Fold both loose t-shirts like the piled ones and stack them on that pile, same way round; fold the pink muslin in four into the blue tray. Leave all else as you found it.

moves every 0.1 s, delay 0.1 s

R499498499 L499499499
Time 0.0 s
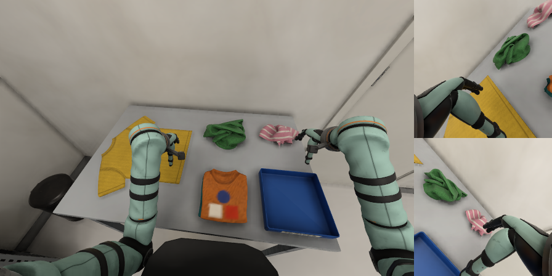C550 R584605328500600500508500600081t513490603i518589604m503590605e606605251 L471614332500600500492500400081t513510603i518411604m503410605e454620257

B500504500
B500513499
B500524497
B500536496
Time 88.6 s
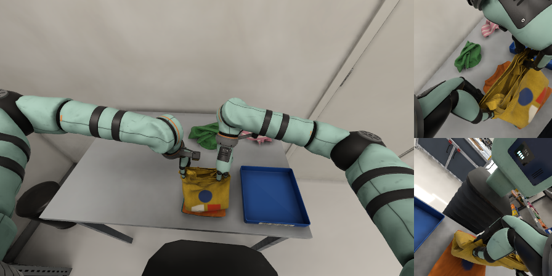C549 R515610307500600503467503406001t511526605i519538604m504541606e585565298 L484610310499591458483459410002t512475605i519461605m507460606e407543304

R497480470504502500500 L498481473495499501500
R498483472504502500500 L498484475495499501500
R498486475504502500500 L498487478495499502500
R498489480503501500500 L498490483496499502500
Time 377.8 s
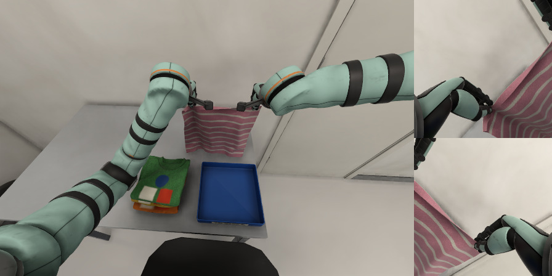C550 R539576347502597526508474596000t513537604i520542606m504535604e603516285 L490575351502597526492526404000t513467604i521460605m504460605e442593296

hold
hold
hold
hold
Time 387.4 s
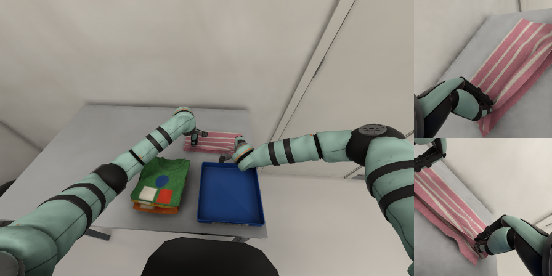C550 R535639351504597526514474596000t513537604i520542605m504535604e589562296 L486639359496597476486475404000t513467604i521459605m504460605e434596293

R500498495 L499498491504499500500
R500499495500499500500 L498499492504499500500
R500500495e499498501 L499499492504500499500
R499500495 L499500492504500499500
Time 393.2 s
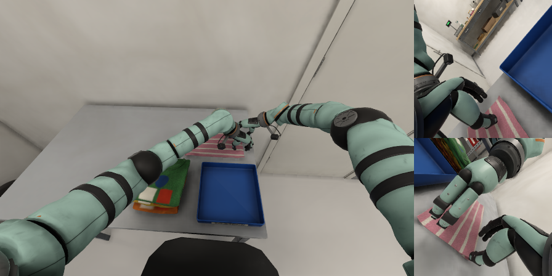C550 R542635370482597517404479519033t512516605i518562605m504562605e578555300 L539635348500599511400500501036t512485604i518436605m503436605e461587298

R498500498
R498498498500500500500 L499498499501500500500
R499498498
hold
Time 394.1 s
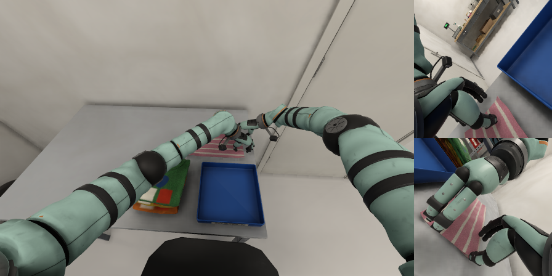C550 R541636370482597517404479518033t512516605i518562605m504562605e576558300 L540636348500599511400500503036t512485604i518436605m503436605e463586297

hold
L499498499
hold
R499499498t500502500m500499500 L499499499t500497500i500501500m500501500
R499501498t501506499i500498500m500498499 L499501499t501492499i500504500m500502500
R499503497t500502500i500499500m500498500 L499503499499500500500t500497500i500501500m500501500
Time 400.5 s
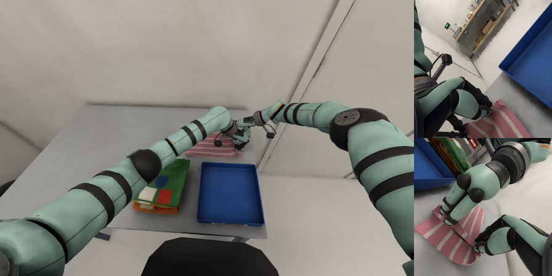C550 R537633370482597516404479518000t513533605i518544606m503540606e577555301 L536633349500600509400500503000t510469605i519461604m504458607e460586298

R501510499 L498510501500501500500
R501509499501500501500 L496508501500502500500
R501507499 L495506501501503500500
R499503498 L497503500
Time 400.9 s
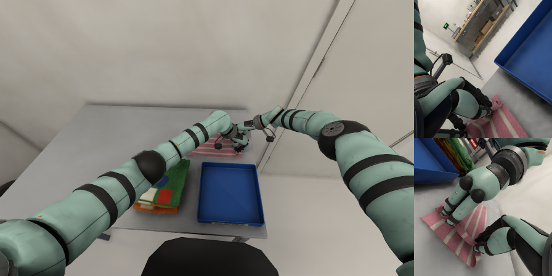C550 R538638370481597516404478518000t513533605i518544606m503540606e575563300 L536639350500600509400500505000t510469605i519461604m504458607e463586297

R499500498
hold
hold
hold
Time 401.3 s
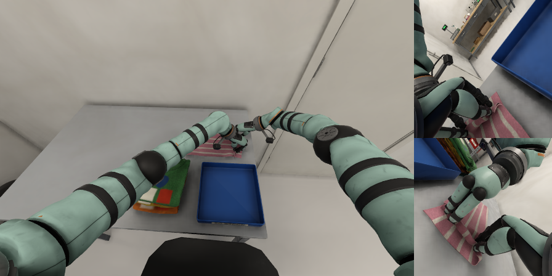C550 R538640370480597516404478518000t513533605i518544606m503540606e574565299 L536640350500600509400500507000t510469605i519461604m504458607e463586297

L499498498499500499500m500507496
L499497499499501499500t504490496i499500499m500500498
L500497499499501499500t503507499i500485502m500486500
L500497498499501499500t503520500i500477502m501477500
L500497498499501498500t502523500i500476500
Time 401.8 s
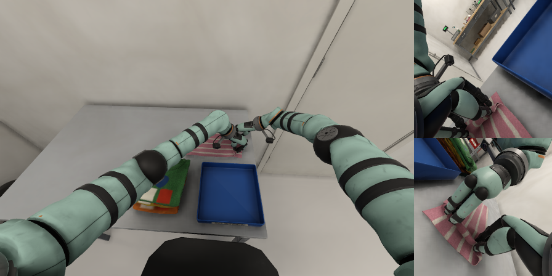C550 R538640370480597516404478518000t513533605i518544606m503540606e574565299 L536640350502600508400501507000t510468604i518457605m503455606e464586298

Lt501516500i499483499m500486499
L499497499m500493499
Lt500502500m500496499
hold
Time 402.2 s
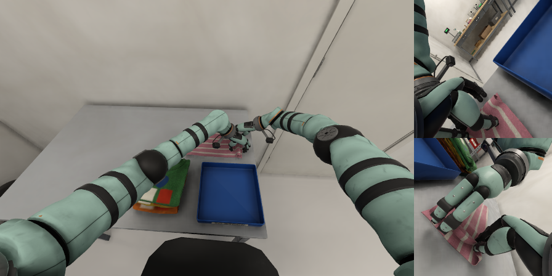C550 R538640370480597516404478518000t513533605i518544606m503540606e574565299 L536639350503600507400503508044t513489605i518433605m503433606e464585298

L499498498
hold
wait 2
L499501497500501500500
L499503496
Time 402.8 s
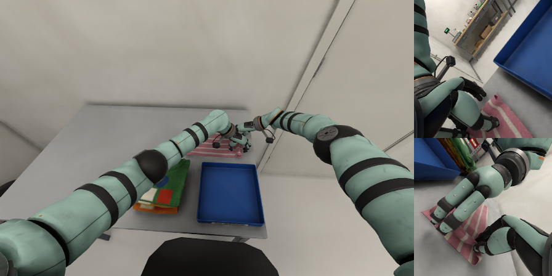C550 R538640370480597516404478518000t513533605i518544606m503540606e574565299 L536639350503600507400503508046t513490605i518431605m504432605e464585298

L500503496500501500500
L500503496500502500500
L500503497
L499503497500501500500
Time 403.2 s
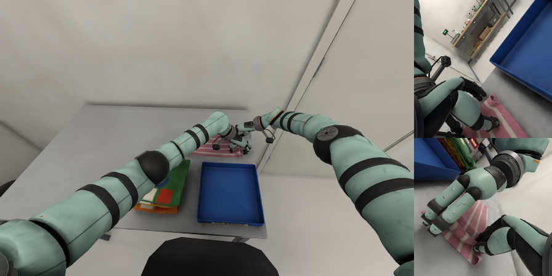C550 R538640370480597516404478518000t513533605i518544606m503540606e574565299 L537642349504600507401503511046t513490605i518431605m504432605e465586297

L499501497
hold
hold
L498500498t501496500i500503500m500503500
L497500498t501494500i500505500m500505500
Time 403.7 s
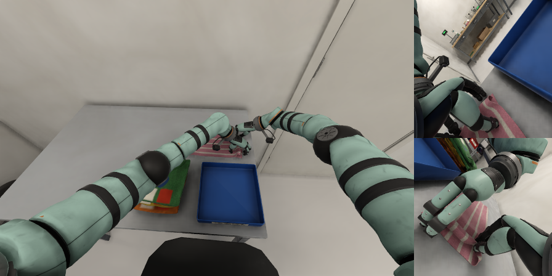C550 R538640370480597516404478518000t513533605i518544606m503540606e574565300 L537642349503600507401503511046t512490604i518431605m504432605e466586297

L496500499500501499500i500505500m500505500
L496500499t501495500i500505500m500505500
L496500498t501495500i500505500m500505500
L496500498i500505500m500505500
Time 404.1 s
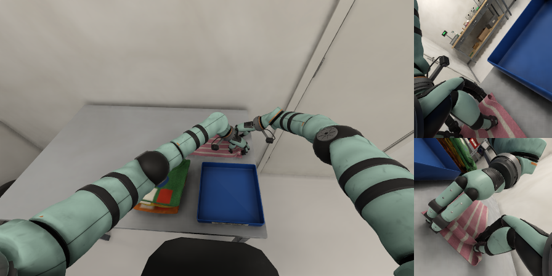C550 R538640370480597516404478518000t513533605i518544606m503540606e574565300 L536642349504600507401503512037t512487604i518437605m504437605e465586297

L496500499t501496500i500505500m500505500
L496500499t501496500i500505500m500505500
L496500499t501496500i500505500m500505500
L496500499500500499500t501496500i500505500m500505500
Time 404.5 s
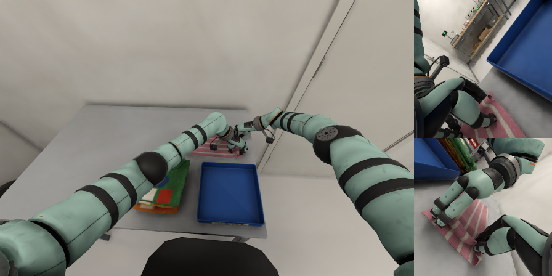C550 R538640370480597516404478518000t513533605i518544606m503540606e574565299 L535642349504600507401503512027t512482604i518443605m504443605e464587297

Lt501496500i500505500m500505500
L497500498t501496500i500505500m500505500
L496500498t501496500i500505500m500505500
L496500499500500499500t501496500i500505500m500505500
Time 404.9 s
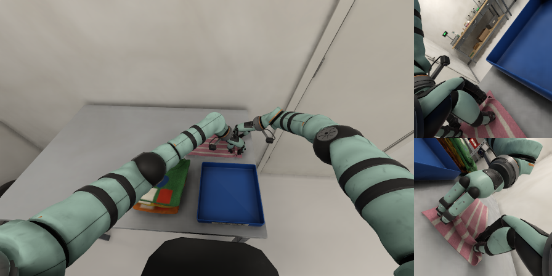C550 R538640370480597516404478518000t513533605i518544606m503540606e574565299 L534642349504600507401504512017t512478604i518449605m504449605e463587297

L496500499t501496500i500505500m500505500
Lt501496500i500506500m500505500
L497500498t501496500i500506499m500505500
Lt501496500i500507498m500505500
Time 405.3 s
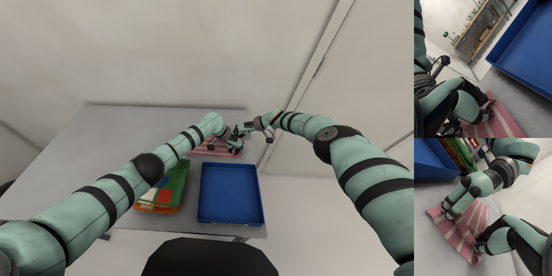C550 R538640370480597516404478518000t513533605i518544606m503540606e574565300 L533642349505600507401504512007t512474604i518454606m504455605e461588297

L499500499t501496500i500506498m500505499
Lt501495500m500504499
Lt501497500i500502500m500502499
Lt501491497i499505498m500504498
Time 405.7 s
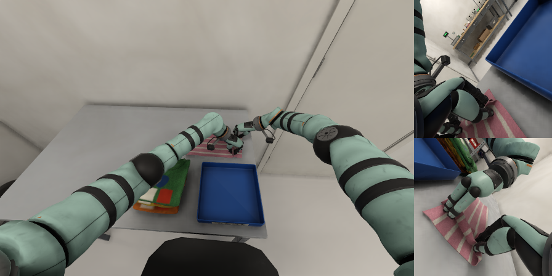C550 R538640370480597516404478518000t513533605i518544606m503540606e574565300 L532642349505600507401504512001t512472605i518459605m503459606e461588297

Lt502485495i498510496m501506497
Lt502484495i498510496m501507497
Li499509496
hold
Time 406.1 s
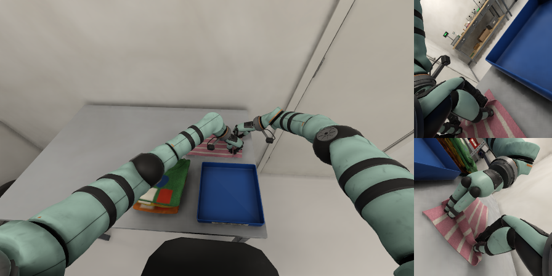C550 R538640370480597516404478518000t513533605i518544606m503540606e574565300 L532642349505600507401504512000t512472605i516460605m504460606e461588297

hold
hold
hold
L500498498500500501500
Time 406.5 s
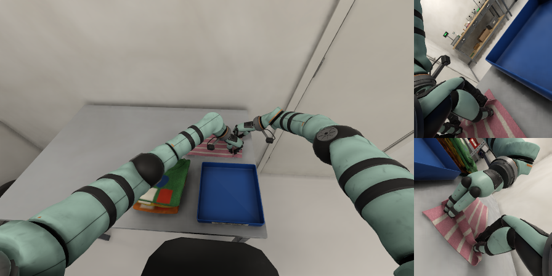C550 R538640370480597516404478518000t513533605i518544606m503540606e574565300 L532642350505600507401504512000t512472605i517459605m504460606e461588297

L501496498499499502500t501491497i500503499m499499499
L502495499499499502500t501506500i501487502m498482502
L502495499499500502500t500517500i500479501m499473500
L503495498t500520500i500477500m500479500
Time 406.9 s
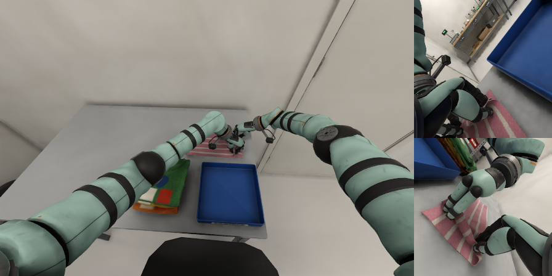C550 R538640370480597516404478518000t513533605i518544606m503540606e574565299 L533641349502600505401502512008t513473604i518453606m503451607e462587297

L503496497500500502500t500514500i500482499m500487498
L503497497500500502500m500494499
L504498498499500501500m500496499
L505498498499500501500
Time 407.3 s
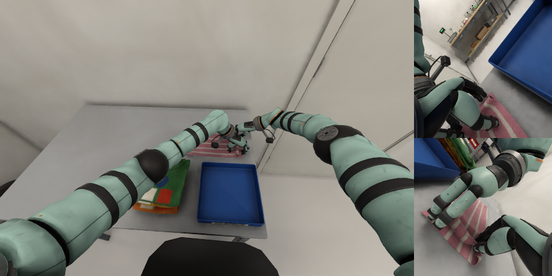C550 R538640370480597516404478518000t513533605i518544606m503540606e574565299 L535641349500600505401499512045t513490605i518432606m503433606e465585298

L505498498500500501500
L502498498
hold
hold
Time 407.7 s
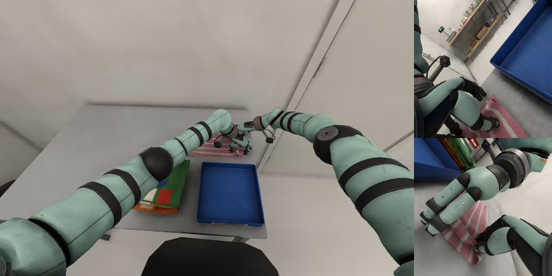C550 R538640370480597516404478518000t513533605i518544606m503540606e574565299 L537641349499600504401498512047t513490605i518431606m503431605e468583298

hold
L499500498
L499501498
L499502498
L499502498
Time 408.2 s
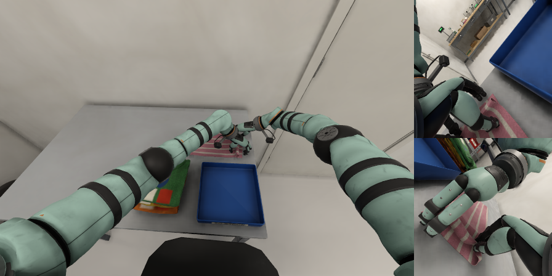C550 R538640370480597516404478518000t513533605i518544606m503540606e574565299 L537641349499600504401498512047t513490605i518431606m503431605e469583298

L499501498e503494502
L499501498e503494503
L498501498t500499500
hold
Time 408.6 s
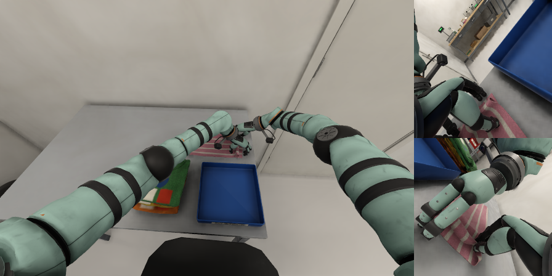C550 R538640370480597516404478518000t513533605i518544606m503540606e574565300 L537642349499600504401498512047t513491605i518432606m503431605e469582298

hold
L497501498500500501500t500495500i500505500m500505500
L496501498
L496501499500500501500t500495500m500505500
L495502499t500495500i500505500m500505500
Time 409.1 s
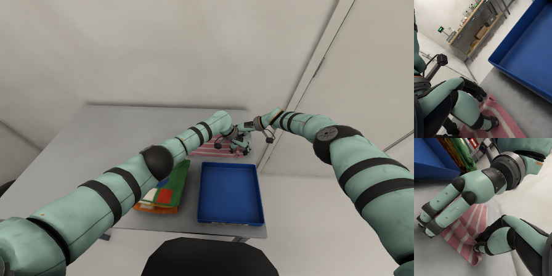C550 R538640370480597516404478518000t513533605i518544606m503540606e574565300 L537642349499600504401498512043t512488605i518432606m503435605e469582298

L495502498500500501500i500505500m500505500
L495502499t500495500m500505500
L495502499500500502500t500495500i500505500m500505500
L494502498t500495500m500505500
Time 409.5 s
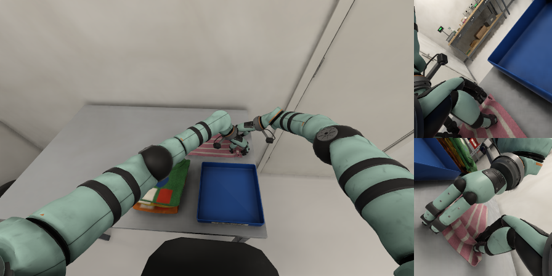C550 R538640370480597516404478518000t513533605i518544606m503540606e574565300 L536642349498600504401498512035t512484605i518433606m503440605e468582299

L494502498t500495500m500505500
L495502499t500495500i500506500m500505500
L495502499t500495500m500505500
L495502498500500502500t500495500i500506500m500505500
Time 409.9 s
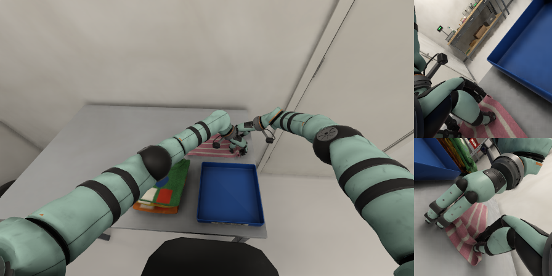C550 R538640370480597516404478518000t513533605i518544606m503540606e574565300 L535642349498600504401497512027t512479605i518434606m503446605e467582299

L495502498t500495500i500507500m500506500
L494503499t500494500m500506500
L494503499501500502500t500494499i500508499m500506499
L494503499t500494499i500509499m500506499
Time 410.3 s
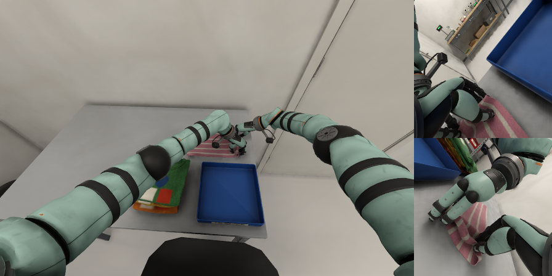C550 R538640370480597516404478518000t513533605i518544606m503540606e574565300 L534642349497600504401496512017t512473605i518436606m503453606e466582299

Lt500494500i500509499m500505500
Lm500505500
Lt501495500i500506500m500505500
Lt500495500i500506500m500502499
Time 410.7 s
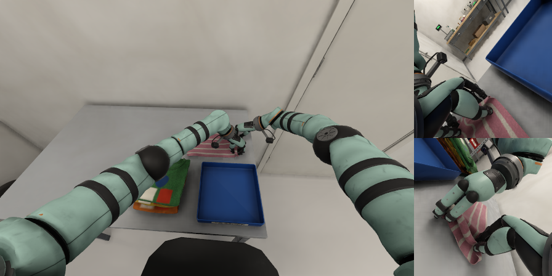C550 R538640370480597516404478518000t513533605i518544606m503540606e574565300 L533642350496600504401495512006t512469605i517443605m503458606e466583299

Lt501498499i500506500
Li500507500
Li500507500
Li500508499
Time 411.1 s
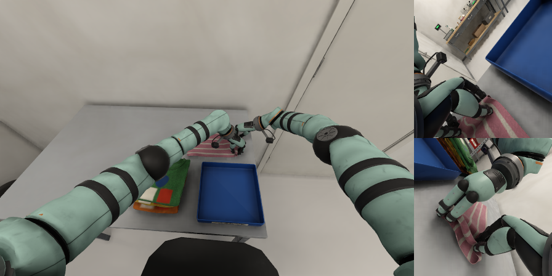C550 R538640370480597516404478518000t513533605i518544606m503540606e574565300 L533642350495600505401495512004t512469606i518448606m503458606e466582299

Lt500497499i500510498
Li500509498
Li500505499
Lt501490497i499505498m501504498
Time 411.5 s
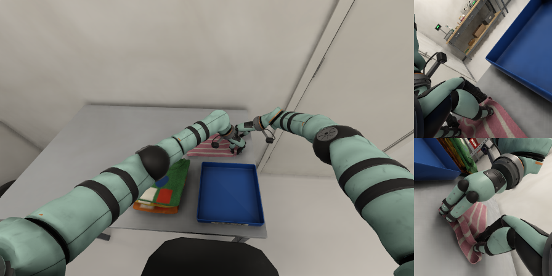C550 R538640370480597516404478518000t513533605i518544606m503540606e574565300 L533642350496600505401495512002t513471605i518454606m503458606e466582299

Lt501485495i499508496m501506497
Lt501482494i499511496m501507497
Li499510496
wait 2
L498502498i500510496
hold
L499500498499500499500
L499499498
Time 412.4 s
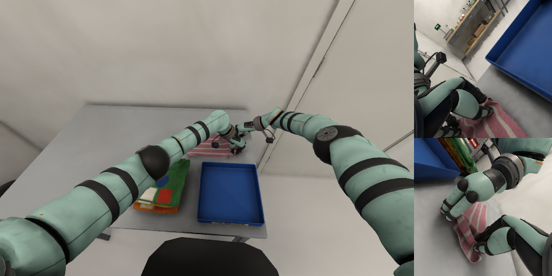C550 R538640370480597516404478518000t513533605i518544606m503540606e574565300 L533642350495600505401495512000t513470605i517455606m504458606e466582299

L499498498
R499497498 L498496498500499499500
R498494497 L498493498
R496491496 L498489498501500499500
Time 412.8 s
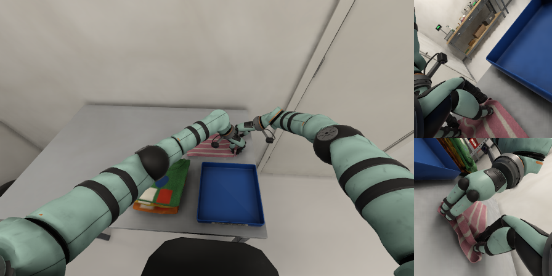C550 R538640370480597516404478518000t513533605i518544606m503540606e574565299 L533642349496600504401496511000t513469605i517455606m504458606e465583299

R494488497500500499500 L497486498501500498500
R493487497 L496484498501500498500
R493485497499500499500 L495483498501500499500
R493484497499500499500 L494483498501500499500
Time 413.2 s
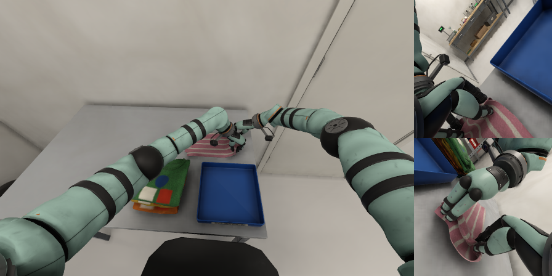C550 R536636370481597516404479518000t513533606i518544606m503540606e576559300 L533637349498600505401498511000t513469605i517455606m504458606e460584300

R493483498500500499500 L494482498501499498500
R494483498500500499500 L493483498
R496488498 L495489498
R498495498 L498495498
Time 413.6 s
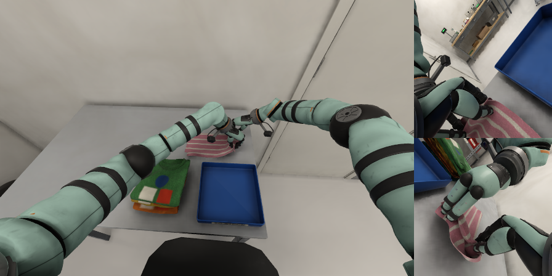C550 R533629370483597516404480518000t513533606i518544606m503540606e577552301 L530630349500600507401499510000t513469605i517455606m504458606e454584301

hold
Lt501482494
hold
hold
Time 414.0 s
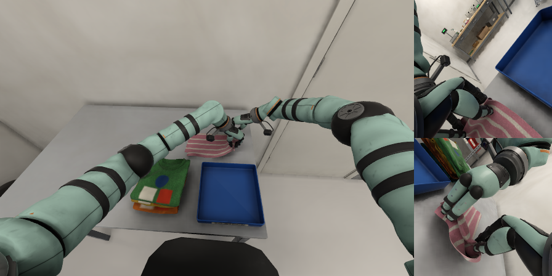C550 R533629370483597515404480518000t513533606i518544606m503540606e577551301 L530629349500600507401499510000t513469605i517455606m504458606e454584301

hold
Li499511496
hold
L499499499501500500500m500507496
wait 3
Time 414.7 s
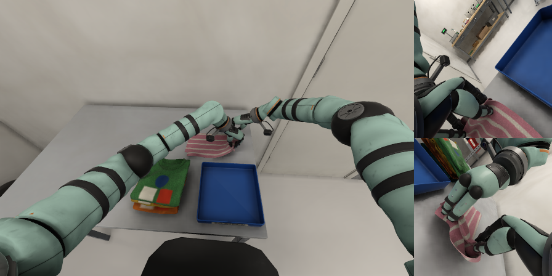C550 R533629370483597515404480518000t513533606i518544606m503540606e577551301 L530629349500600507401499510000t513470606i517456606m502459606e454584301

R496492498500500499500 L497493499500499500500m502507497
R493486498 L494487499t502481493
R490480498499500499500 L490481498500499499500
R487475498 L488476498500499499500
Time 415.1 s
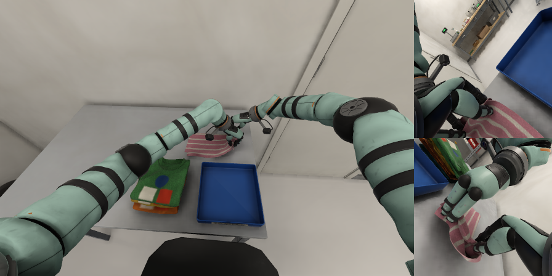C550 R532626370484597515403481518000t513533606i518544606m503540606e577548301 L529626349500600507400499509000t513470606i517456606m503459606e452584301

R486471498499500499500 L486473498500498500500
R485469498499501499500 L486471498
R485469498499501499500 L486471498
R485469498499500499500 L485471498
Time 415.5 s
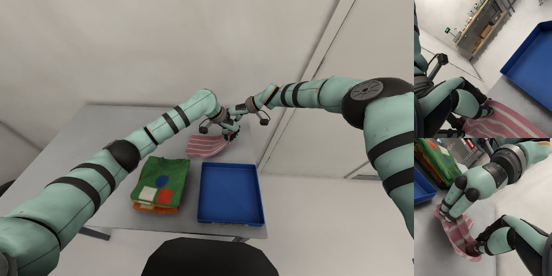C550 R526614369485598514403483519000t513533606i518544606m503540606e575538302 L523615348500600508400500507000t513470606i517456606m504459606e445581303

R484469497499499498500 L484470498
R483469497499500498500 L484470497
R482469497499500499500 L484470497499499500500
R482469497499500499500 L484470497
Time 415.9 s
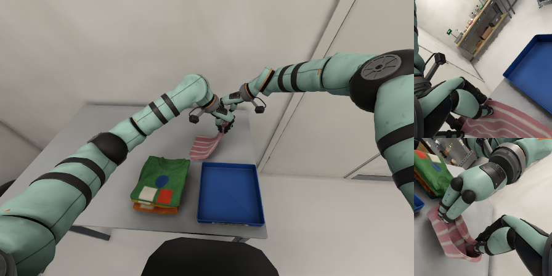C550 R519601369488598513403486519000t513533606i518544606m503540606e571527301 L516603348500600508400500507000t513470606i517456606m504459606e437576305

R485469496499500499500e493487497 L486470496
R488468494499500499500e496487497 L489469495
R494468492498500499500 L494468493
R498466491 L498467491
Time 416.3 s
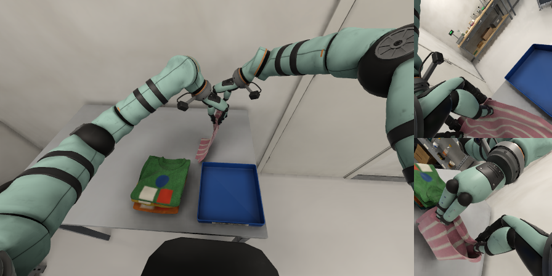C550 R512588368490599511403488519000t513533605i518544606m503540606e568519299 L511590347500600507400500506000t513470606i517456606m504459606e432569307

R499467487498499500500 L501467487499501500500
R499468484497498501500t501511496 L501468484498501500500
R501475481t501513496i499491497m501495498 L502475481498500500500
R504482479498498500500t501514495i499490496m501495497 L504482479498500500500
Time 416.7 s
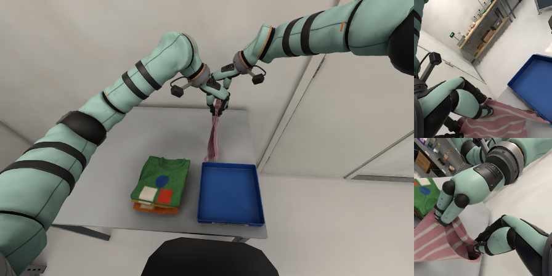C550 R511574363490599508402488519000t513533605i518544606m503540606e569509295 L510576342500600506400500507000t513470606i517456606m504459606e430561309

R509486476497498500500t501516495i499489496m501494497 L509486477498500500500
R514488474497498500500t501517494i499489496 L514489474497500500500
R519490471497498500500t502518493i499488495m501494496e525489486 L519490471
R522491470i499488495e528490484 L522491470498500500500
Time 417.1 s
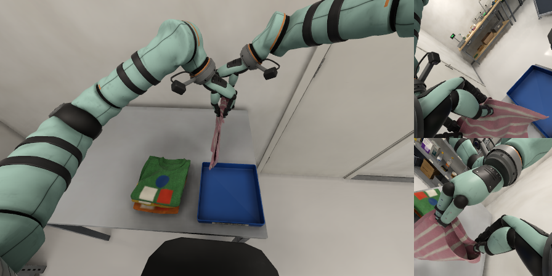C550 R515568353490599505402489517000t512533606i517543606m502540606e575501289 L514570332500600503400500506000t513470606i517456606m504459606e430557310

R522493469498499500500e525490483 L522493469498500500500
R521495469 L520495469498500500500
R520497470 L519497470
R518499471e525498484 L517498472
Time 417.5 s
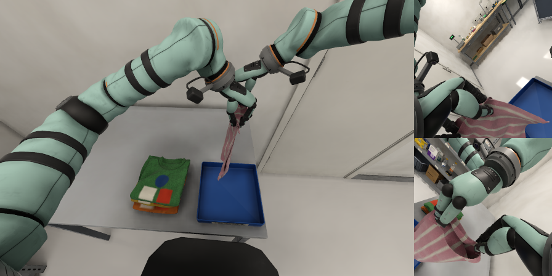C550 R524565340489599503402489516000t511533605i515544606m502539606e587495280 L523567318500600501400500506000t513470606i517456606m504459606e435553311

R517500472e525500484 L516499472
R517500472e524501483 L517500472
R517501471e526505482 L517501471
R517502471e527508482 L516501471
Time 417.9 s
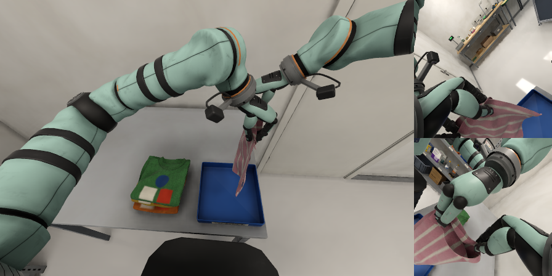C550 R532565328489599502402489516000t511533605i515544606m502539606e599494272 L531568306500600500400500506000t513470606i517456606m504459606e441552312

R515502474e523509484 L515502474
R513502478e520510486 L513502478
R509502483e515508489 L508502483
R506501488e509505493 L505501488
